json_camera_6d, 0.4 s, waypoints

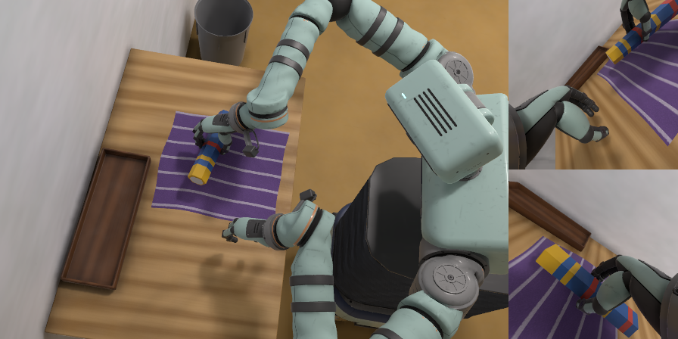R -95 -51 1046, -15 53 83, -93 -35 5, 35, tips 13 13 104, 18 62 105, 3 61 105. L -16 137 949, -9 39 92, 98 18 2, 30, tips 13 -18 104, 18 -60 105, 4 -61 105. Base. Camera 1762, 9 -40 -91
{"right": {"position": [-0.095, -0.051, 1.046], "rotation": [-0.322, 0.769, -0.552, -0.934, -0.353, 0.054], "gripper": 0.035, "thumb": [0.013, 0.013, 0.104], "index": [0.018, 0.062, 0.105], "middle": [0.003, 0.061, 0.105]}, "left": {"position": [-0.016, 0.137, 0.949], "rotation": [0.156, -0.903, 0.400, 0.984, 0.180, 0.021], "gripper": 0.030, "thumb": [0.013, -0.018, 0.104], "index": [0.018, -0.060, 0.105], "middle": [0.004, -0.061, 0.105]}, "base": [0.000, 0.000, 0.000]}

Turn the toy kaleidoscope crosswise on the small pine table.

{"right": {"position": [-0.086, -0.029, 1.038], "rotation": [-0.140, 0.817, -0.559, -0.984, -0.180, -0.016], "gripper": 0.021, "thumb": [0.014, 0.025, 0.102], "index": [0.018, 0.054, 0.103], "middle": [0.003, 0.057, 0.104]}, "left": {"position": [-0.016, 0.137, 0.949], "rotation": [0.156, -0.903, 0.400, 0.984, 0.180, 0.021], "gripper": 0.030, "thumb": [0.013, -0.018, 0.104], "index": [0.018, -0.061, 0.105], "middle": [0.004, -0.061, 0.105]}, "base": [0.000, 0.000, 0.000]}
